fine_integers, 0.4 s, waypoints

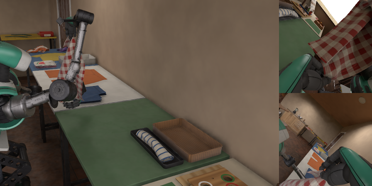R 414 -119 558, 2 55 -84, -9 83 54, 0, tips 15 39 125, 24 50 126, 4 50 125, -13 47 122, -28 49 110. L 405 42 154, -94 -32 -10, -34 93 14, 0, tips 16 -42 125, 24 -51 126, 4 -47 125, -13 -47 122, -28 -49 109. Base. Camera 68 -1526 768, 44 83 -33, 89 -46 3
41436,-11933,55804,-1310,29678,8842,0,1481,3862,12471,2355,4995,12556,407,4954,12536,-1261,4732,12163,-2762,4944,10957,40463,4226,15380,3894,-16239,1454,0,1628,-4160,12503,2445,-5125,12604,394,-4672,12463,-1253,-4736,12198,-2786,-4930,10926,0,0,0

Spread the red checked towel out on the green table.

41150,-16938,51940,2812,30946,8374,0,1793,6553,11274,1910,3424,11815,458,4288,12176,-1260,4801,12160,-2754,4940,10957,40388,9767,17000,5968,-17923,1890,0,1783,-7018,11177,1924,-3436,11859,468,-4045,12109,-1252,-4780,12195,-2781,-4951,10924,-3,2,4
